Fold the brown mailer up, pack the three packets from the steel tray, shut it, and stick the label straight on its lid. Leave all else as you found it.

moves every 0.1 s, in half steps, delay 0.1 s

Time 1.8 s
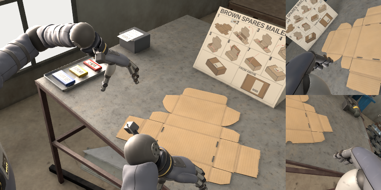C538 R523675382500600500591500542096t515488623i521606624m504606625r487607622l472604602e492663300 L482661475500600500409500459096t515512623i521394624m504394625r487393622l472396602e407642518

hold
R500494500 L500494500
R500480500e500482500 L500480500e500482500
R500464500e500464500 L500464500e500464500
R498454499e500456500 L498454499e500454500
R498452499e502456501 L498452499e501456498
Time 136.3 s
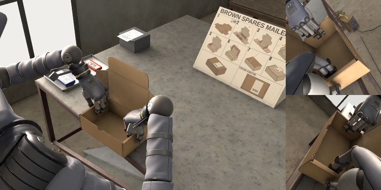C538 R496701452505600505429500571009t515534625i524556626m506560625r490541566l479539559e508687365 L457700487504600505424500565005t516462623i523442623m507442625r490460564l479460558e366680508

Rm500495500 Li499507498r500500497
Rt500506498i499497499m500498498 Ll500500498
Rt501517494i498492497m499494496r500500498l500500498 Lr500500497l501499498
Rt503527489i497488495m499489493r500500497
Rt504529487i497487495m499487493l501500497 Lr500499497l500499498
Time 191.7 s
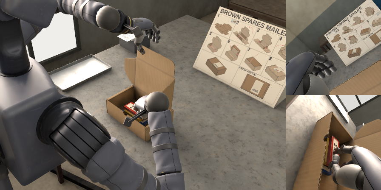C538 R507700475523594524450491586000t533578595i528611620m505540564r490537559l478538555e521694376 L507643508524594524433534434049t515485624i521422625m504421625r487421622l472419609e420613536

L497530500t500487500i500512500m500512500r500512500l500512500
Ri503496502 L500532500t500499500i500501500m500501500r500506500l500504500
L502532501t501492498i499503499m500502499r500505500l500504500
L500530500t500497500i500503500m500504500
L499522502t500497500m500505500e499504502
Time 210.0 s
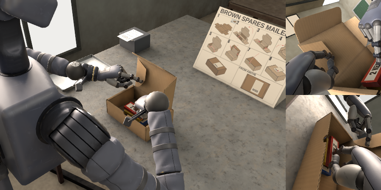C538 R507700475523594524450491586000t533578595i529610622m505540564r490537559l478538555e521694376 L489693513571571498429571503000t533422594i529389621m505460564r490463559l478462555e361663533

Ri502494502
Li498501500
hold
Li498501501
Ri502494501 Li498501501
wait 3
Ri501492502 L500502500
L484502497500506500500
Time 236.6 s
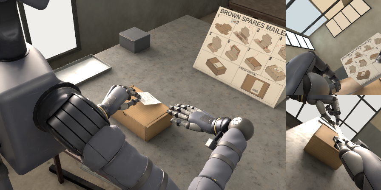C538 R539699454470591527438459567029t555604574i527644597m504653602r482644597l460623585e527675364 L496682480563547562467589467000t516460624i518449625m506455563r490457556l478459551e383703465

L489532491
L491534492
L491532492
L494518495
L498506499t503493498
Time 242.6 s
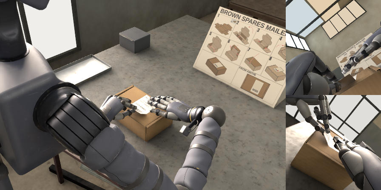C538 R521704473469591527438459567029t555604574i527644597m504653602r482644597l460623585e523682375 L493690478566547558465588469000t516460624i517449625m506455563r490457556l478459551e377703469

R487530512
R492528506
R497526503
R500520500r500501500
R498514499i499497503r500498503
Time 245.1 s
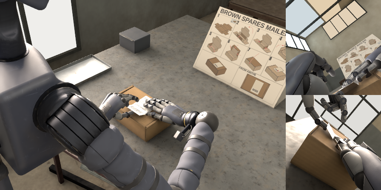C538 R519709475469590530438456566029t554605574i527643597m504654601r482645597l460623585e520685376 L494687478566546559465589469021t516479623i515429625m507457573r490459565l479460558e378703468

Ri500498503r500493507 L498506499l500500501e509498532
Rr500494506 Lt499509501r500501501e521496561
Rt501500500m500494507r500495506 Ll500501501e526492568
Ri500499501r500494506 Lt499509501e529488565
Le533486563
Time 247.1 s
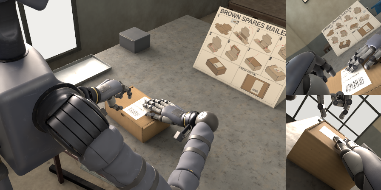C538 R519709475469590531437456565029t555604574i526643597m505653602r484644598l460623585e520685376 L485684482535587534437549440021t515478624i515429625m507457574r490460566l478461560e395701481

Rr495492508 L495500551476506527500e530490526
Rm495494506 L497504553476508527500e531488532
Rr495493508 L498506554478510526500e528486535
R503510503 L500508552478510526500e525480548
R499496507 L501514548480510523500e515476556
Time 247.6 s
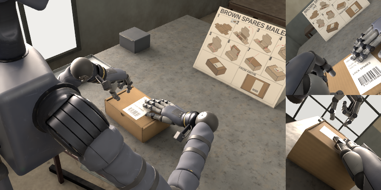C538 R519709475469590531437456565029t555604574i526643597m504653602r481645598l460623585e520685376 L483685495514598512424518438020t515477624i515429625m507457574r490460566l478461560e402698490

R490484515i501500501 L502518541484508518500e504482541
R476488527i500501499m498496503r498495505 L500522524490504512500
R467500532m500498501r499498502 L499524510496502505500
R477516520m501500500r500498501 L499528504499502502500
R496526505i500499500m501502499r500498501 L500526503
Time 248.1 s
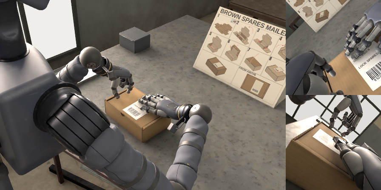C538 R514707481470591529438458566026t555604574i526641600m501649605r479641602l460623585e519685380 L483691501504600503420505441020t515477624i515429625m507457574r490460566l478461560e401696495

R515524486i500499500m502501499r501498502 L500516500
R526518473i501503496m503499501r502497503
R536516465m503499502r502497503 Lt501501500
R541514462i501502497m502497503r503497503
R542512460m501497503r503495505
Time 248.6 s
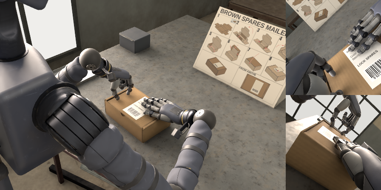C538 R520709475469590530438457566030t555604574i527644597m504655601r481646596l460623585e520684376 L483692501504600503420505441019t515476624i515429625m507457574r490460566l478461560e400696495

R540510460i500500498
R533510468i500500498m500497504 Li500501500
R525506477i499500498m500496505 Lt501496500i501505499m500500499r500500499l501500499
R513488482i499500497 Lt501493499i501509498m500500497r500500497l501500497
R494474489r500494506
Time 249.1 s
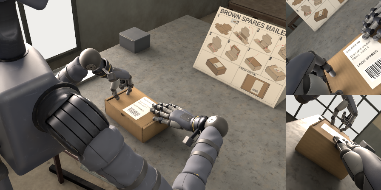C538 R526708467470591529438458566029t555604574i527644597m505653603r483643599l460623585e522682371 L483692500504600503419505441016t515476624i516433624m507457573r490460565l479461559e400696495

R456476502i500501498 Lt500501501i499496501m500500501r500500501l500500501
R424486514i500500501m500502498r499502498 Lt501502501r500500502l500500502
R415496519i500498504m500503497r499504497
R422500517i500499502r500504496 L502512501t501502501
R443512511r500502498 Lt501502501i500499500
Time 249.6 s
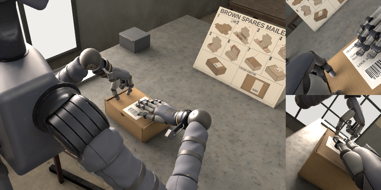C538 R508704470470591527438460567029t555604574i527643598m505653603r482644599l460623585e518685369 L483692501504600503419505441019t514477624i515430625m507457574r490460566l479461559e400696495

R466522505
R485530503r500501499
R498530499
R515518486m500501499
R528510474m499500500l500500499 Lt502502501
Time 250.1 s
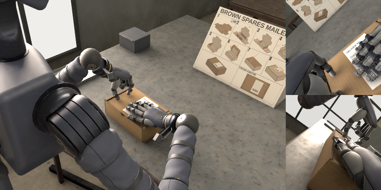C538 R504710470470591529438458567031t555604574i527645596m505656600r482647595l460624584e515687368 L483692501504600503419505441019t515477624i515429625m507457574r490460566l479461559e400696495

R537508466i500499500r500497503
R540508463i500499501l500498502
R541508462r500496504l500499502
R540508463m500498502r500497504
R533508471i500498502l500498503
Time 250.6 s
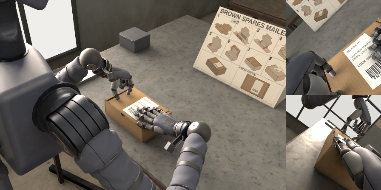C538 R513710460470591529438458566031t555604574i527645595m504656599r483647595l460624584e517684361 L483692501504600503420505441019t515477625i515429625m507457574r490460566l479461559e400696495

R525504477i500498503m500497503l500498502 Lt501503500
R517488483t501499501i500498503m500496504r500495505l500499501
R512474489i500498502m500496504r499496505l500499501
R507478498i500499500r499497504l500499501
R503490500i500501499m500501500r500501499
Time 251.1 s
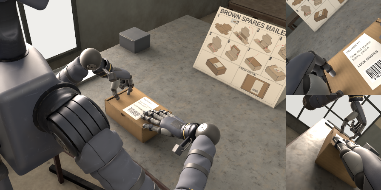C538 R517706457470591528438459567028t556604575i527642599m504651603r482643600l460623585e519682358 L483692501504600503419505441020t515478624i515429625m507457574r490460566l479461559e400696495

Rt499500500m500502499r500502498l500500499
Ri500501499l500501499 Lt502502501
R495502506m500500499r500501498
R471500525
R448498542
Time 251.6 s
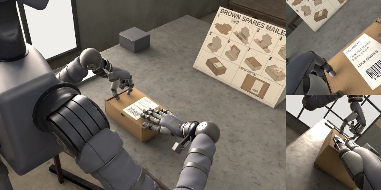C538 R514706459470591527438459567029t555604575i527644597m504653602r482644598l460623585e518682359 L483692501504600503419505441020t515477624i515429625m507457574r490460566l479461559e400696495

R442500545
R449504541
R459508536
R469514529
R484522515
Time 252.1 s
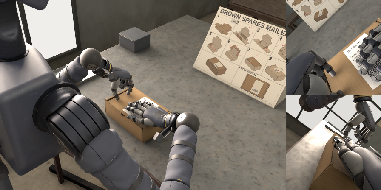C538 R502707469470591527438460567030t555604575i527644597m504653602r482645597l460623585e515687367 L483692501504600503419505441019t515477624i515429625m507457574r490460566l479461559e400696495

R499526502
R516518485r501499501
R529510470r500499502l500499501
R537508460t499501500r500499502
R538508459i500499502m501499502l500498502
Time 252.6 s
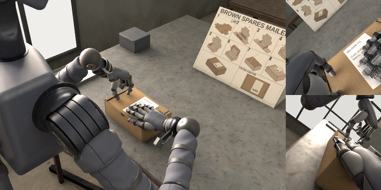C538 R505710464470591529438458567031t555604575i527644596m504655599r482647595l460624584e515686363 L483692501504600503420505441019t515477624i515429625m507457574r490460566l479461559e400696495

R538508459t500501500i500498502m501498503r500497504
R538508462t501500500i500499501
R532508469m500497504l500498502 Lt501503501
R525504477i500498502m500496504r500496505l500498503
R520484483m499496505
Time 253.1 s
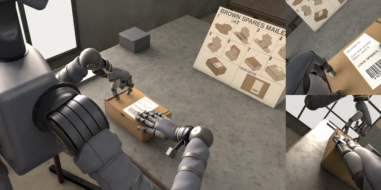C538 R513710456470591529438458566030t556604574i527644596m505655600r482647596l460623584e516683356 L483692501504600503420505441019t515477624i515429625m507457574r490460566l479461559e400696495

R516468487t501499500r500496504
R510476495t500499500m499499502r500499501l500499500
R503492500t500500501i500501499m500501499r500501498l500501499
Rm500501498r500502498l500501498
Rt500501500m500502497r500501498l500501499
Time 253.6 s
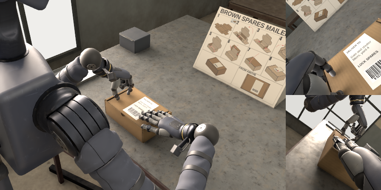C538 R515705454470591528438459567029t556603575i527643597m504652604r482644598l460623586e518681355 L483692501504600503419505441019t515477625i515429625m507457574r490460566l479461559e400696495

R508496494m500501498r500501499 L499508502t501508500i500495500
R536478468 L492484506501504498500t502519499i500486500
R563460443t501500500 L483460514503508497500t501528498i500481500
R573452431t501500500 L471446528503516497500t500517499
R574452429 L459450544503522497500t498504500
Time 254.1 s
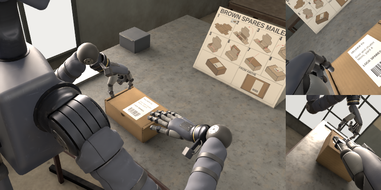C538 R527698444470591528438459567030t557604574i527643597m504653602r482645597l460623585e522674349 L480685504506600503416506446052t517501624i515411625m507457574r490460566l479461559e400694499

R574452432t501500500 L451458563501528498500
R568456440t499500500e521456473 L443464575500532500500t499496501
R541474464 L439466580500534500500
Rt497501500 L444470574500530500500t500499500
Rt498501500 L468482543500518500500
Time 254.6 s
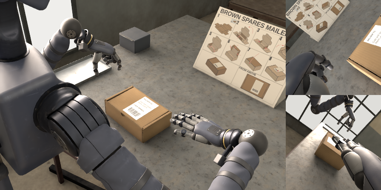C538 R540689431470591528438459567030t556604574i527643597m504653602r482645597l460623585e525666343 L465674523507600503404507472049t515497625i515409625m507457574r490460566l479461559e385687512

Rt498501500 L490494512
Rt501500500
L501500498
hold
Rt501499500
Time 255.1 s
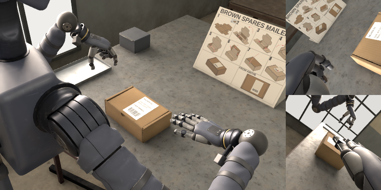C538 R540689431470591528438459567029t556604574i527643597m504653602r482645597l460623585e525666343 L464674525507600502403507475049t515497624i515409625m507457574r490460566l479461559e384686513

hold
Rt499500500 L500502500
Rt499500500 L500502500
hold
hold
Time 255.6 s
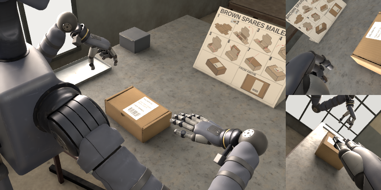C538 R540689432470591528438459567030t555604574i527643597m504653602r482645597l460623585e525666343 L464674525507600502403507475049t515497624i515409625m507457574r490460566l479461559e384686513

hold
hold
hold
hold
hold
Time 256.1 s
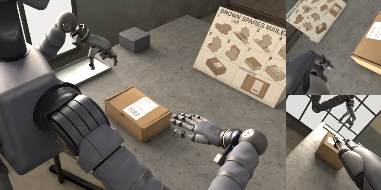C538 R540689432470591528438459567030t555604574i527643597m504653602r482645597l460623585e525666343 L464674525507600502403507475049t515497624i515409625m507457574r490460566l479461559e384686513

hold
hold
hold
hold
hold
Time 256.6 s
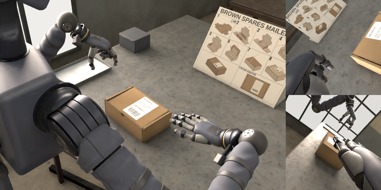C538 R540689432470591528438459567030t555604574i527643597m504653602r482645597l460623585e525666343 L464674525507600502403507475049t515497624i515409625m507457574r490460566l479461559e384686513

done
